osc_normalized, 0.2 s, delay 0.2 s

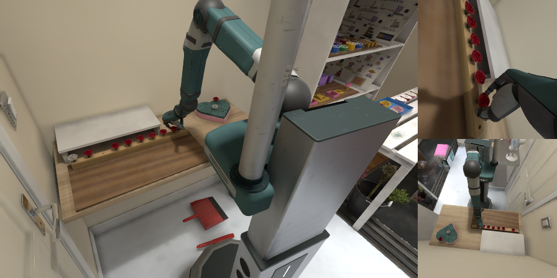R 572 160 68, 24 -26 -93, 73 69 0, 20, tips 15 22 124, 15 71 125, 7 43 73. Base. Camera -331 417 734, 70 -36 -61, -41 -91 6

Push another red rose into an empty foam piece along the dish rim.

[0.001, -0.005, 0.144, 0.000, 0.000, 0.000, 0.91, 0.000, 0.000, 0.000, -0.006, -0.001, 0.003, 0.000, 0.000, -0.007, 0.000, 0.000, 0.000]
